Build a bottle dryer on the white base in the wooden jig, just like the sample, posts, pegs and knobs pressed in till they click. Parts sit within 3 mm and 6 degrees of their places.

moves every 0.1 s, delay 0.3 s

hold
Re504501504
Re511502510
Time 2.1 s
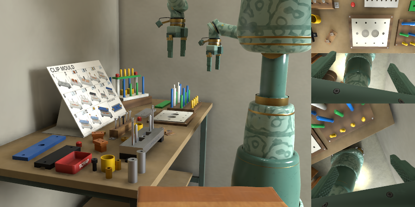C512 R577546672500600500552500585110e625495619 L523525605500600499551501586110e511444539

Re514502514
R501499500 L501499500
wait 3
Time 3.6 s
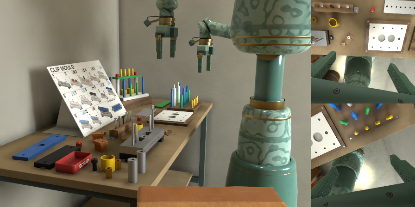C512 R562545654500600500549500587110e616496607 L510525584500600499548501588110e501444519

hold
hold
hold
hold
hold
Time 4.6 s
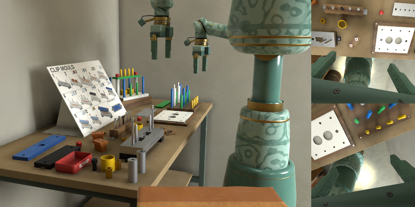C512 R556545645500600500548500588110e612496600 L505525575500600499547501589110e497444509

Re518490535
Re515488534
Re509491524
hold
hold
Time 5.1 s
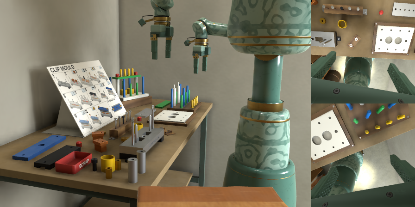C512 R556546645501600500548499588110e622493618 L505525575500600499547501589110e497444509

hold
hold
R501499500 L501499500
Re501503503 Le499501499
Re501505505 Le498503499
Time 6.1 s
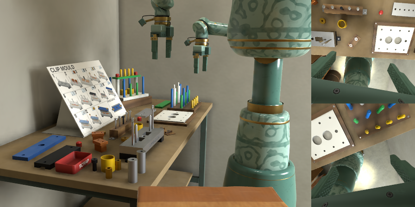C512 R556545646500600500548500588110e625492626 L505525575500600499546501589110e496445508

Re501512511 L500499499e496506499
Re500513512 Le496506499
Re500513512 Le496507499
Re499514512 Le496508499
R500499499e499513512 Le496507499
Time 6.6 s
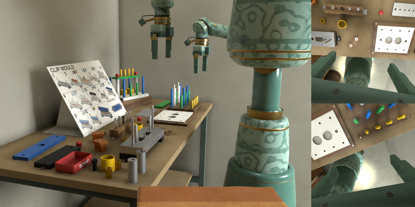C512 R556545646500600500548500588110e626499630 L505525575500600499547501589110e494448507

Re498513512 Le496507499
Re498513512 L501499499e496507499
Re498513513 L501500499e497507499
Re497512513 Le497507500
Re497512513 Le497507500
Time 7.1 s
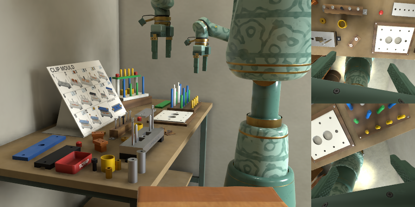C512 R556545645500600500548500588110e626506637 L505525575500600500546500589110e492452507

Re497511513 Le497507500
Re497511513 Le497507500
Re496510513 L500500500e498507500
Re496510513 Le498507500
R500500500e496509512 L500500499e498507500
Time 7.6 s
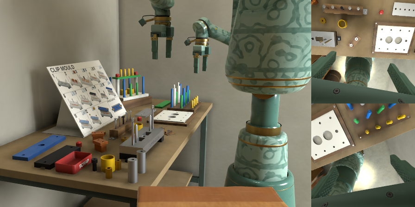C512 R556545645500600500548500588110e625512643 L505525575500600499547500588110e490456506

R501501500e497507510 Le498506500
Re498505508 Le499504501
Re498504506 L501501500e499503501
Le499504500
R500501499
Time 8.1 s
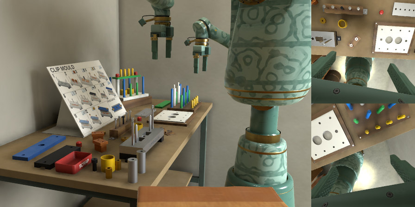C512 R556545646500600500548500588110e623517650 L505525575500600500546500589110e489459506

hold
hold
hold
hold
hold
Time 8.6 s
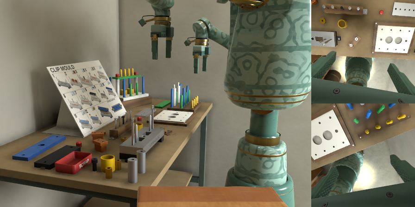C512 R556546645500600500548500588110e622519652 L505525575500600500547500589110e489460506

R500500501
R499499503501499501500
R496499506503497502500
R492499510505495502500
R489498514508494503500
R486496519510492504500
R483494524512490505500e495497502
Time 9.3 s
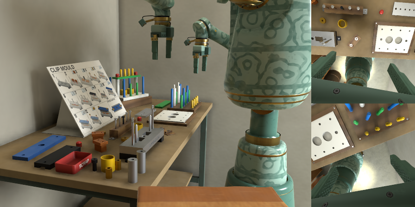C512 R555545647499600501546499589110e622519652 L505525575500600499547500589110e489460506

R480491527514489506500e495495503
R477488530517487506500e494496503
R474485533520485506500e492496503
R471480534522484506500e492496503
R468474537524483506500e491495503
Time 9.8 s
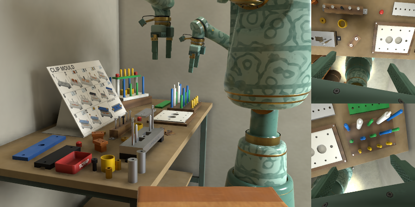C512 R547543658490598520532485594110e619517653 L505525575500600499547500589110e489460506

R465468537527481505500e490495503
R462461536530480504500e489494504
R460454533533479504500e489493504
R460448529535479503500e490492504
R459441524538479502500e489491504
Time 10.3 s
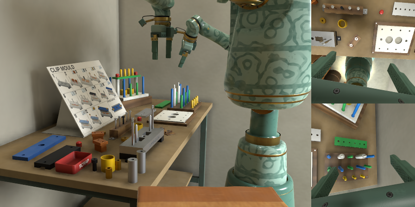C512 R531532677471581551507449586110e614515655 L505525575500600499547500588110e489460506

R459436518540479500500e489490505
R460432509543479499500e489490505
R461430500545480498500e489489504
R462428491547481497500
R464429481549482497500
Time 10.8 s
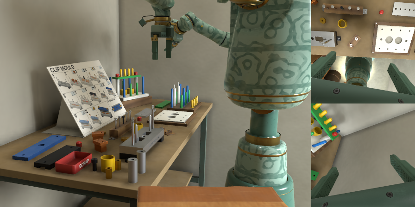C512 R509503692444537574483408534110e607509657 L505525575500600499547500589110e489460506

R467434471550483496500 L500500499
R470439462552484495500e489486504
R473446455554486495500e489486504
R476455449555487495500e489485504
R480466445555487495500e490484503
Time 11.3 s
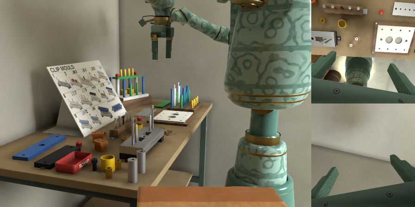C512 R489467686421482558479418446110e600502660 L505525575500600499547500589110e489460506

R483477443556488496500
R487489444555489496500
R490501448555489496500
R493511454555489495500e492481503
R496521461554489495500e493480503
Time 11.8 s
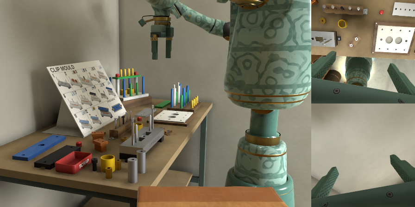C512 R476445659409458504493505400110e594494662 L505525575500600499547500589110e489460506

R500526470552489496500e493479503
R503532478551488495500e494479502
R506535489549488494500e494480501
R509536499546488494500
R512537507545488493500
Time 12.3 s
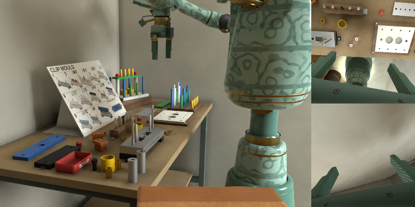C512 R472451638411483459511581443110e589484663 L505525575500600499547500589110e489460506

R514534515542488492500
R516530522540489491500
R518526526536489491500e496484500
R519522530534489490500e497486499
R520518532531490489500e495488498
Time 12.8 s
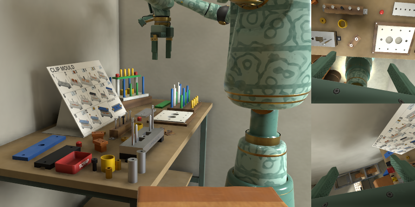C512 R476470636423536448524593529110e587474664 L505525575500600499547500589110e489460506

R520513533528490489500
R520509531525491489500
R520505530523492490500
R519503529520494490500
R517501525517495491500
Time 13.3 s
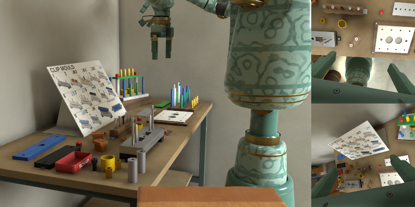C512 R487483654443578472524548584110e586467663 L505525575500600499547500589110e489460506

R514499522514495492500
R512498518512496493500e496497498
R510497514509497494500e497498498
R508498510506498496500
R505498506504499497500
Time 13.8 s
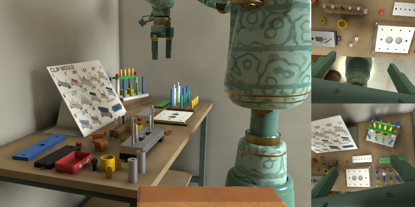C512 R496484667459591495519514597110e586461663 L505525575500600499547500589110e489460506

hold
R501500500
hold
hold
hold
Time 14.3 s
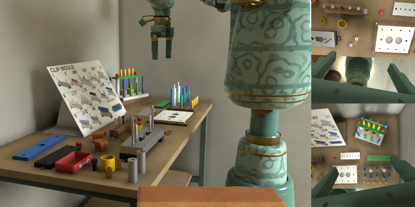C512 R500483674466594505515500599110e585459663 L505525575500600499547500589110e489460506

R500499499
hold
R500498498
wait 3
R501500500
R500504500e500505501 L501504500e501499502
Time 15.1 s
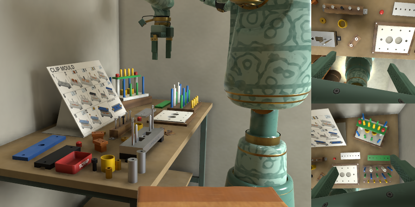C512 R500483673466594505515500599110e585459663 L505525575500600499547500589110e489460506

R500510500e500511501 L501510500e499501502
R500516500e500517502 L500515500e499507503
R500521500e500521503 L499520500e498512502
R500524500e501523504 L499524500e498515503
R500525500e500524504 L501525499e497517503
R500522500e500523504 L500522499499500500500e497517502
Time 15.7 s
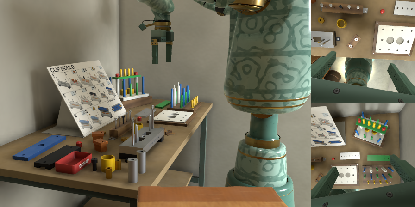C512 R500488673466594505515500599110e585464663 L505530575500600499547500588110e488462506

R500521500e500523504 L500521499e497517502
R501521500e500522504 L500521500e496517502
R501521499e500522504 L501521500e496517502
R500519499e499520504 L501519500e496516501
R500520500e499521504 L500519499e496517501
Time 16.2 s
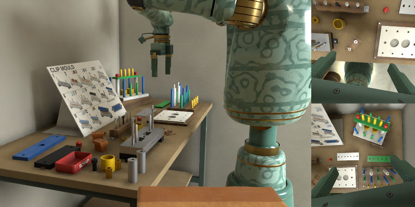C512 R500500674466594505515500599110e585476665 L505542575500600499547501589110e487471508

R500519500e499520504 L500519499e496516501
R501518500e499519504 L500518500e496515502
R501518499e500519504 L501519500e496515502
R500516499e499517504 L501516500e496513502
R500518500e499518504 L500518499e496514502
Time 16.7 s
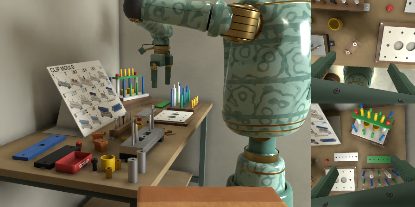C512 R499512674466594505515500599110e585488668 L505554575500600499547501589110e485480509

R501518500e500518504 L500518499e495514502
R501516500e500516504 L500516500e496513502
R501514499e499515504 L501515500e496512502
R501515499e499516504 L501516500e496511503
R501516499e500516505 L501516499e496511502
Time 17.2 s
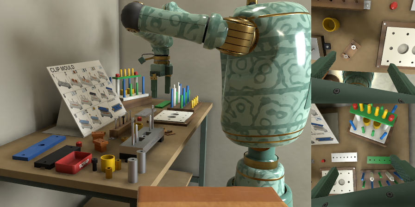C512 R499521674466594505515500599110e585497670 L505563575500600499547501588110e483487510

R501513499e499516505 L501513499e496510501
R501507499e499511504 L500507499e498505501
R501501499 Le500499501
hold
hold
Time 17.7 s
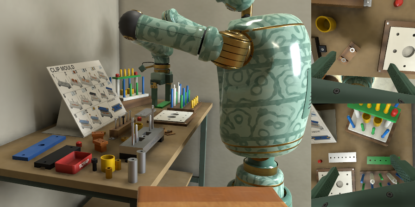C512 R500530673466594505515500599110e585506672 L505571575500600499547501588110e481494511

R501501500 L501501500
hold
L500500499501499500460
L496501494501497500460
L490503488500494500460
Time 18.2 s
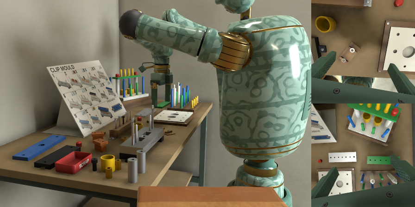C512 R500530673466594505515500599110e585507673 L505571575500600499547501588110e481493512

L481505480500489500482
L475507473501486500500
L471508468501484500500
L471508468500482500500
L472507470500483500500
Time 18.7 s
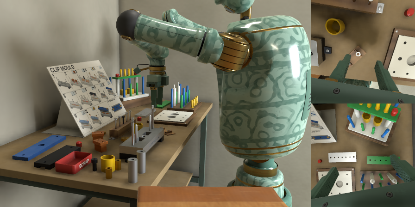C512 R500530673466594505515500599110e585507673 L499573569500600500535500594052e480494506

L476508474500485500500
L485511483500491501500
L493514492
L499509499
L500503500500500500500
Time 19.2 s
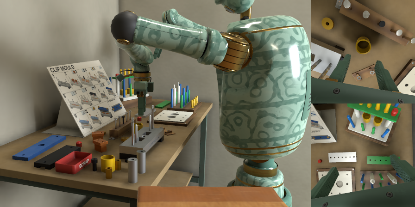C512 R500530673466594505515500599110e585507673 L485578554501600501507499600052e478496487

hold
hold
hold
L500501501
L497506502
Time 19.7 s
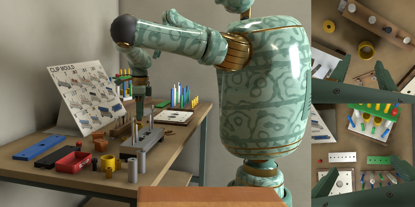C512 R500530673466594505515500599110e585507673 L484581553500600501506499600052e478499486

L494513504
L495521504
L497526503
L499524501
L499519500
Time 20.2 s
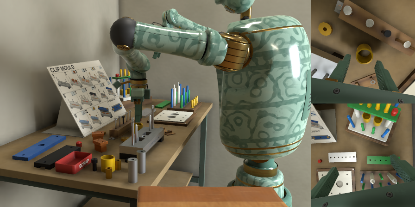C512 R500530673466594505515500599110e585507673 L483584554500600501506499600052e477500487

L500511500
hold
hold
L501499499500500500460
L501499499500500500460
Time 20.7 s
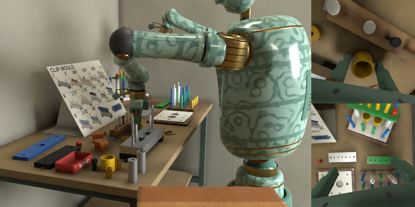C512 R500530673466594505515500599110e585507673 L482595554500600500506500600052e476508490

L500500500500500500462
hold
L501498500
L501492500
L501483500
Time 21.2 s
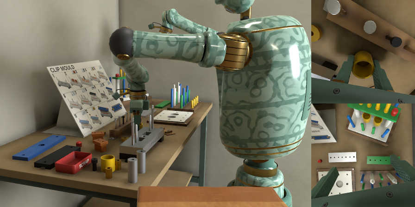C512 R500530673466594505515500599110e585507673 L482595554500600500506500600038e476508490

L503472503
L507467509500501500500
L516477523499503500500
L525491536499505500500
L530499544500507500500
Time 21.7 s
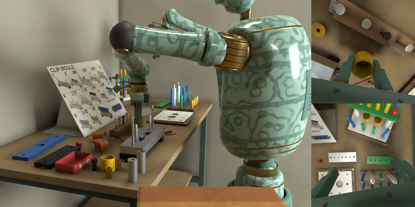C512 R500530673466594505515500599110e585507673 L482586555500600501506499600038e477503489

L530500544501507500500
L529499542501506500500
L530499542501505500500
L530500544501506500500
L530500544501506500500
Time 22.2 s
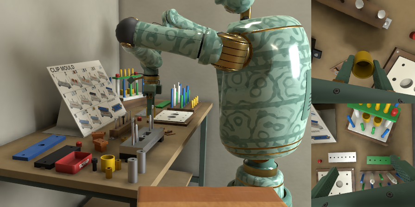C512 R500530673467594505515500599110e585507673 L496582575500600500516500599038e479499508

L529500543501506500500
L529500542501506500500
L525505538501505500500
L520512530501504500500
L511516517
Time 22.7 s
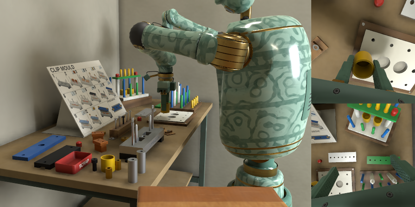C512 R500530673467594505515500599110e585507673 L510582596500600500526500597038e488501532

L503516505
L499510500
hold
hold
hold
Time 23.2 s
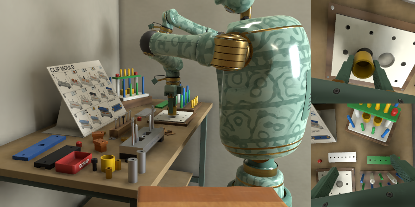C512 R500530673466594505515500599110e585507673 L519589609501600500531500595038e496508545

hold
hold
hold
L501499499
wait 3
L500500502
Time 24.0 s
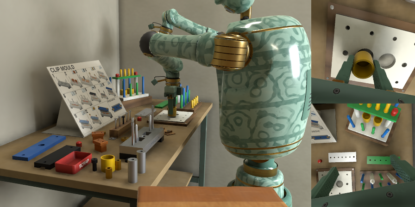C512 R500530673466594505515500599110e585507673 L519589609500600501531499595038e496509545

L500500504
L501501503
L501502501
L500504499
L500506499
L500508500
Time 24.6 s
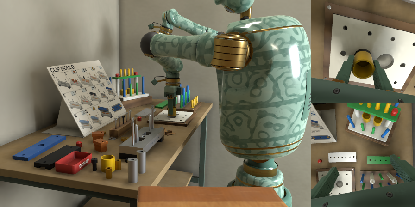C512 R500530673466594505515500599110e585507673 L519590610500600500531499595038e497509546

L500508500
L501505499
hold
hold
hold
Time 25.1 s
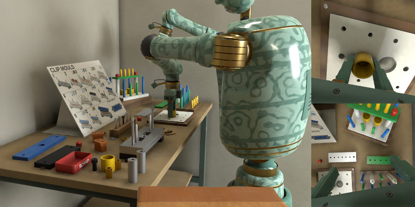C512 R500530673466594505515500599110e585507673 L519593610500600500531499595038e497512546

L500499500500501500514
hold
hold
hold
L501495500
L501487499
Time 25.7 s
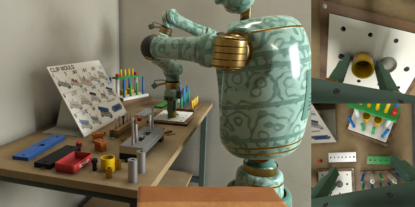C512 R500530673466594505515500599110e585507673 L519594610500600500532499595052e497512546

L498476496
L494464491
L491465485500503500500
L487477480501510501500
L482490473501515501500
L477497465501517500500
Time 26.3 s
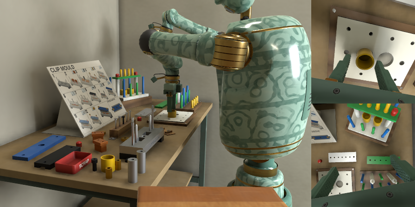C512 R500530673466594505515500599110e585507673 L518587609500600501532499595052e495505543

L473499460502518500500
R500499499 L472500457502519500500
L472500457501519501500
L471500457501519501500
L471499457502519501500
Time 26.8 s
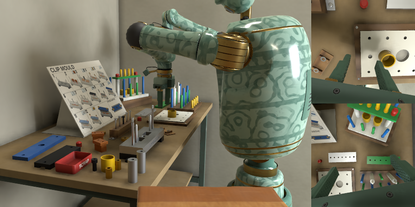C512 R500530673466594505515500599110e585507673 L507578593500600504555496583052e484502525

L472500457502519500500
L473500458501519501500
L473500458501519501500
L474500458502518501500
L475500456502518501500
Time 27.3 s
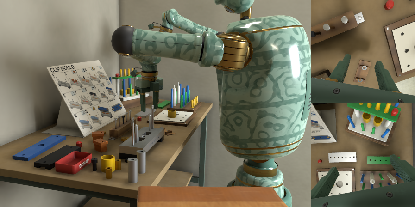C512 R500530673466594505515500599110e585507673 L492578570501600509581494559052e476506497

L477499455502519501500
L481500455501519501500
L483500455501519501500
L485500453501519500500
L487499451502519501500
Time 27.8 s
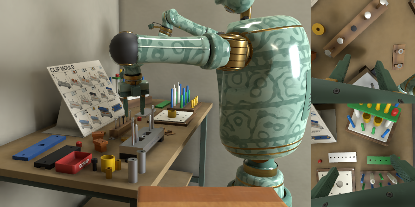C512 R500530673466594505515500599110e585507673 L478578547503599512596494527052e479511469

L490499450502519501500
L492500451502518501500
L493500450502519501500
L493500450502519501500
L493500449501519501500
